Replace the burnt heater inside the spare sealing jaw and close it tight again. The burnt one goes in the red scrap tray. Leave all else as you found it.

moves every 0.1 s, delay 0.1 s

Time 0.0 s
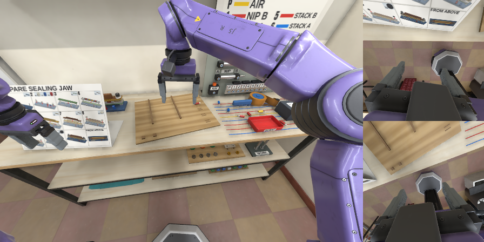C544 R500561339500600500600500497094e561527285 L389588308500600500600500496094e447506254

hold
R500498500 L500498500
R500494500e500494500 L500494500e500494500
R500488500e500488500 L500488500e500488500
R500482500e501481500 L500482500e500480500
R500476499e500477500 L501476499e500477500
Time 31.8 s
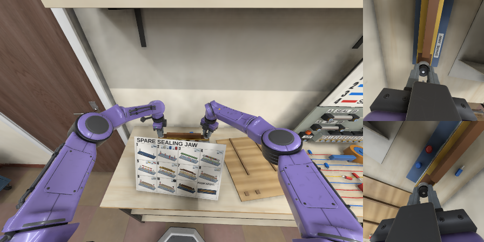C544 R543654377500600500412500548023e577577304 L468654379501600500522500402024e437566308

R500499501500435500500 L500499500500436501500
R500499501500435500500 L500499500500435500500e508493499
R500499501500435500500 L500499500500435500500
R500499501500436501500 L500499500500435500500
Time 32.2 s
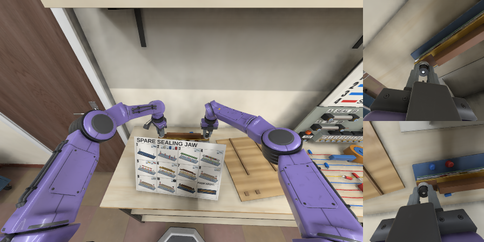C544 R543654377500600500405500469023e577577304 L467654379500600500586500449024e441563308

R500499501500436501500 L500499500500436500500
R500499501500436501500 L500499500500436500500
R499499501500435501500 L500499500500436500500
R499499501500435501500 L500499500500436500500
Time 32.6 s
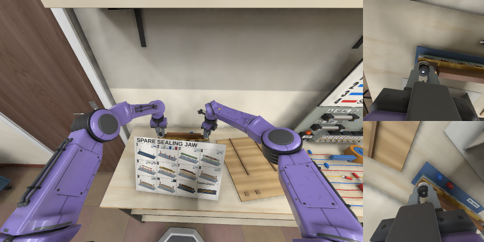C544 R543654377500600500456500410023e577577304 L468654379500600500596500526024e445561307

R499499501500435501500 L500499500500436500500e510497499
R499499501500436501500 L500499500500436500500
R499499500500436500500 L500499500500435500500
R499499500500435500500 L500499500500435500500
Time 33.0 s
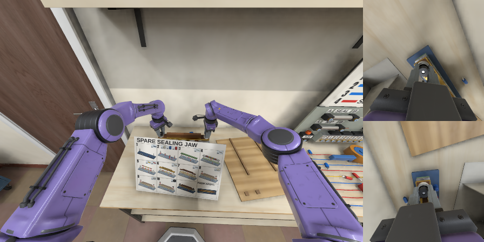C544 R543654377500600500535500406023e576576304 L468654379500600500548500588024e449560306

R499499500500435500500 L500499500500436500500
R499499500500435500500 L500499500500436501500
R499499500500439500500 L500499500500439501500
R499499500500458500500 L500499500500458501500
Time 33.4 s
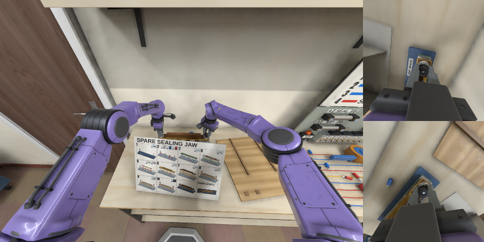C544 R543654377500600500587500452023e576576303 L468654378500600500479500598024e454559306

L500499500500480500500
R500500500500495500500 L500499500500495500500
hold
hold
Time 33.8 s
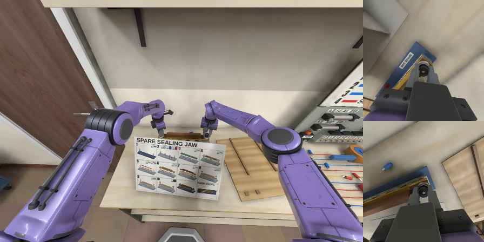C544 R543654377500600500597500477023e576576304 L468654378500600500453500589024e455560305

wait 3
L500498500
hold
hold
R500500500500500500514 L500498500500500500514
R500500500500500500509 L500498500500500500509
hold
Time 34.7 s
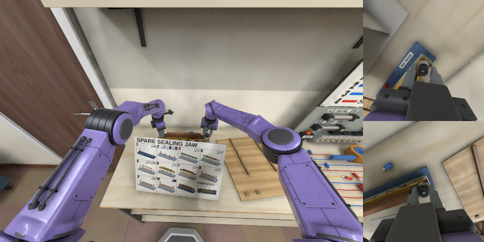C544 R543654377500600500597500477037e576576304 L468653379500600500453500589033e455559305

hold
hold
hold
R500499499500500500505
hold
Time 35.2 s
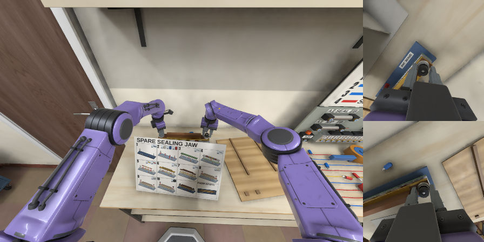C544 R543654377500600500597500477032e576576304 L468654379500600500454500589033e455559305

R500499500500512500500 L500500500500512500500
R500500500500533500500 L500500500500533500500
R500500500500553500500 L500500500500553500500e487500502
R500500500500562500500 L500500500500562500500
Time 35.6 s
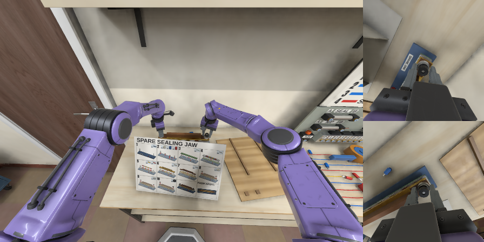C544 R543654377500600500578500438032e576576304 L468654379500600500495500600033e453559306

R500500500500564500500 L500500499500564500500
R499500500500564500500 L500500499500564500500
R500500500500564500500 L500499500500564500500
R500500500500565500500 L501499500499565500500
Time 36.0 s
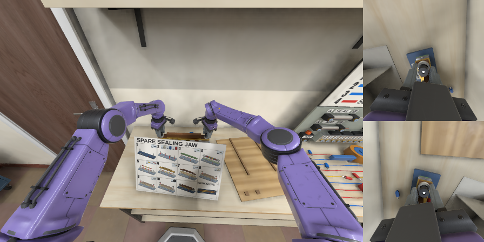C544 R543654377500600500520500402032e576577304 L468654378500600500561500579033e448560306

R500500499500565500500 L500500500499565500500
R500500499500565500500 L500501499499564500500
R500500500500564500500 L500500500500564499500
R500500500500564500500 L500499500500564499500
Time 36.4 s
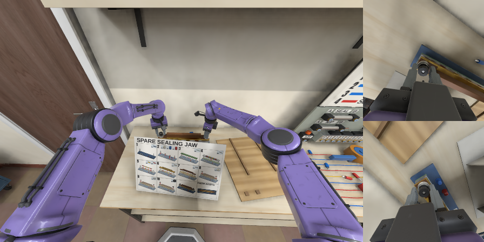C544 R543654377500600500435500424032e576577304 L468654379500600500600500500033e444561307

R500500500500564500500 L500499500500564500500e486507502
R500499500500564500500 L499500500500564500500
R500499500500564500500 L500500500500564500500
R499500500500565500500 L500500500500564500500
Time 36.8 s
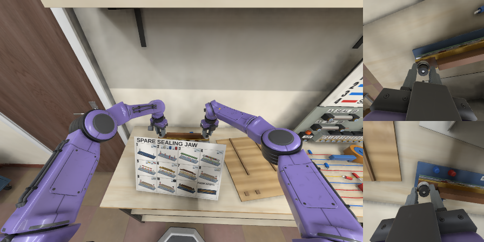C544 R543654377500600500401499485032e577577303 L468654379500600500576499435033e440564308

R499500499500565500500 L500500499500564500500
R500500499500565500500 L500500499500565500500
R501499500500564500500 L500500500500565500500
R501500500500564500500 L500500500500565500500
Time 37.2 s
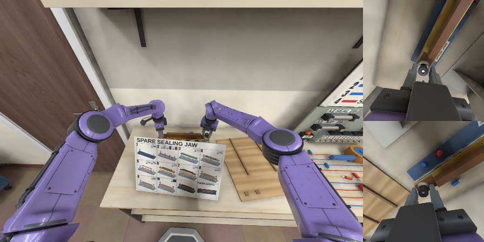C544 R543654377499600500421499561032e578578303 L468654378500600500506500400033e437566308

R500500500499564500500 L500500500500564500500e490510501
R500500500499565500500 L500500500500564499500
R500499500499565500500 L500500500500564499500
R500500500500564499500e499496499 L500500500500564500500
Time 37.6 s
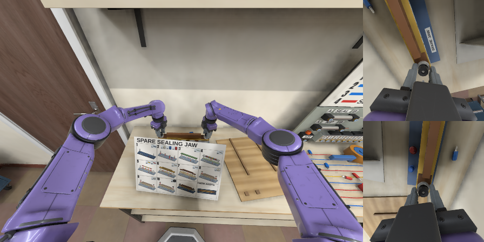C544 R543654377499600500500500600032e577578303 L468654378500600499425500434033e433570308

R500500500500564499500 L500500500500564500500
R500500500500564500500 L500500500500564500500
R500500500500565500500 L500500500500564500500
R500500499500564500500 L501500500500564500500e493510499
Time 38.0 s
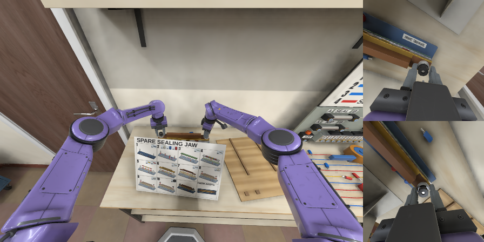C544 R543654377500600500572500569032e577578303 L468654378499600499400500508033e432572308

R500500499500552500500 L501500500500552500500
R500499499500531500500 L500500500500531499500
hold
hold
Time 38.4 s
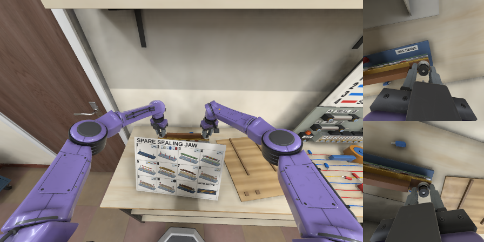C544 R543654377500600500592499538032e577578303 L468654379500600500410500544033e430575308

R500500500
R500500500500500500481 L500500500500500500481
hold
hold
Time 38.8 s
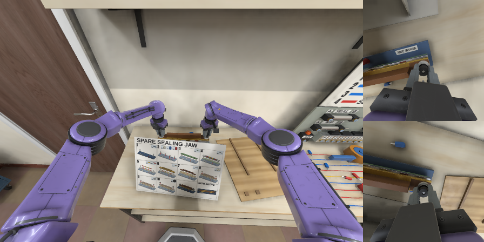C544 R543654377500600500592500538024e577578303 L468654379500600500410500545024e430575308

hold
R500500500500496500500 L500500500500496500500
R500500500500477500500 L500500500500477500500
R500500500500456500500 L500500500500456500500
R500500500500441500500 L500499500500441500500
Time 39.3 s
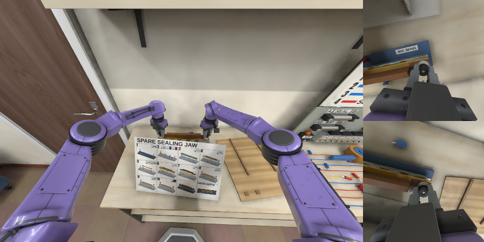C544 R543654377500600500585500552023e577578304 L468654379500600500405500530024e431574308

R500500500500437500500 L500499500500437500500
R500500500500436500500 L500499500500436501500
R500500500500435500500 L500499500500436501500e505493499
R500500500500435500500 L500499500500435501500
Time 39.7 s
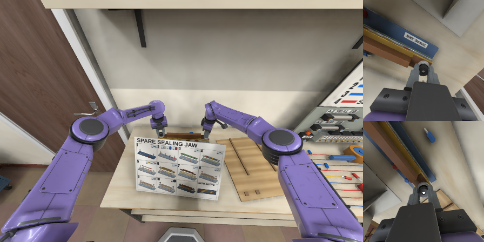C544 R543654377500600500524500597023e577578304 L468654379500600500411500454024e433570308

R500500500500435500500 L500499500500435500500
R500500500500436500500 L500499500500435500500
R500500501500436500500 L500499500500436501500
R500500501500436500500 L500499500500436501500
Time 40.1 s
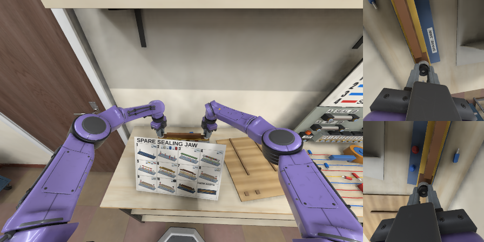C544 R543654377500600500446500584023e577577304 L467654379501600500473500404024e435567308

R500500501500435500500 L500499500500436501500
R500500501500435500500 L501499500500436500500e508494500
R500500501500435500500 L501499500500436500500
R500500501500436500500 L501499500500436500500
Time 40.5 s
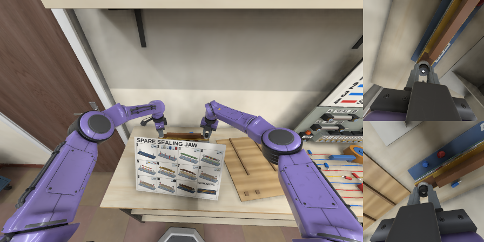C544 R543654377500600500402500519023e577577304 L467654379500600500550500413024e439565308

R500500501500436500500 L500499500500435500500
R500500501500435500500 L500499500500435500500
R500500501500435500500 L500499500500435500500
R500500501500435500500 L500499500500436500500
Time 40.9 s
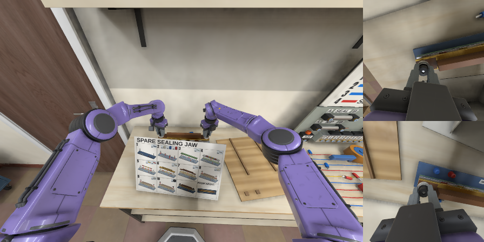C544 R543654377500600500418500442023e576577304 L468654379500600500597500477024e443562307

R500500501500436500500 L500499500500436500500e510496500
R500500501500436500500 L500499500500436500500
R500500501500436500500 L500499500500436500500
R500500501500435500500 L500499500500436500500
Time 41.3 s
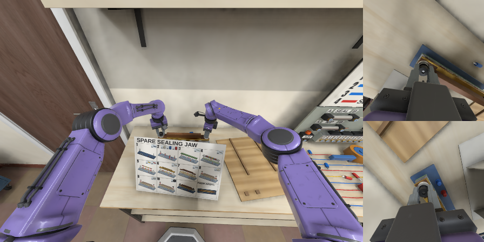C544 R543654377500600500485500401023e576576304 L468654379500600500584500554024e447560307

R500500500500435501500 L500499500500436500500
R500500500500435501500 L500499500500435500500
R500500500500436500500 L500499500500435500500
R500500500500436500500 L500499500500436501500
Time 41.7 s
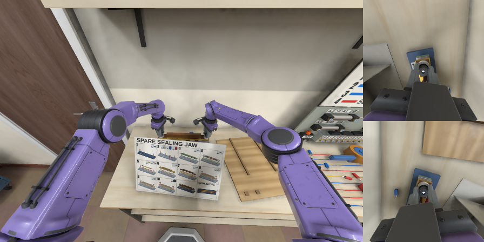C544 R543654377500600500561500421023e576576304 L468654378500600500519500598024e452559306

R500500500500439500500 L500499500500440501500
R500500500500458500500 L500499500500458500500
R500500500500479500500 L500499500500479500500
hold
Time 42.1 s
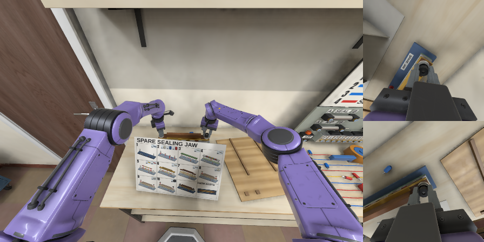C544 R543654377500600500597500475023e576576304 L468654379500600500455500589024e455559305

hold
hold
R500500500500500500515 L500499500500500500515
R500500500500500500509 L500499500500500500509
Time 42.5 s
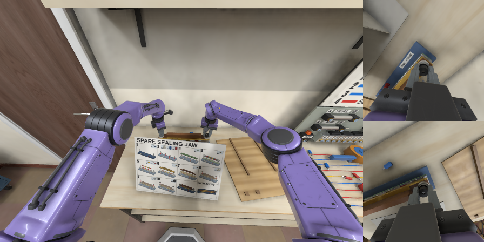C544 R543654377500600500597500477023e576576304 L468654379500600500453500588025e455559305

hold
hold
R500500500500512500500 L499501499500512500500
R500500500500534500500 L500501499500534500500e490501503
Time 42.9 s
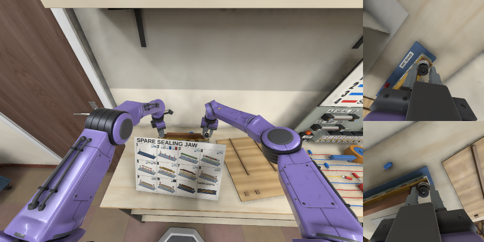C544 R543654377500600500597500474032e576576304 L468654379500600500456500590033e455559305

R500500500500553500500 L500500500500553500500
R499499500500562500500 L500500500500562500500
R499499500500564500500 L499500500500564500500
R500500500500564500500 L500500499500564500500
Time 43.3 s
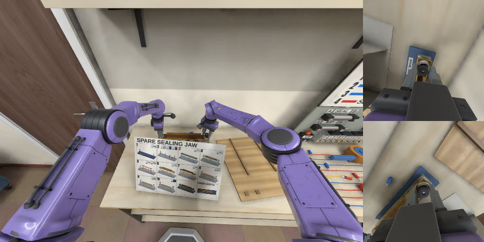C544 R542654377500600500557500418032e576577304 L468654379500600500525500597033e450560306

R501500500500564500500 L500499500500564500500
R501500500500564500500 L501499500500564500500
R500500500500565500500 L500500500500565500500
R499500499500565500500 L500500499500565500500
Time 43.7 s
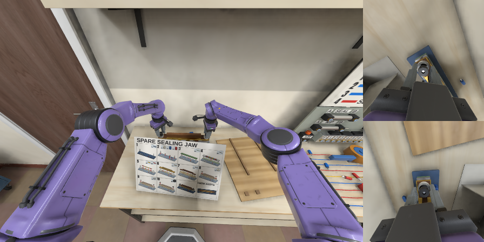C544 R543654377500600500490500401032e576577304 L468654379500600500582500557033e446560307

R499500499500565500500 L500500499499564500500
R500500500500564500500 L500500500500564500500e486507502
R500500500500564500500 L500500500500564500500
R500500500500564500500 L500500500500564500500
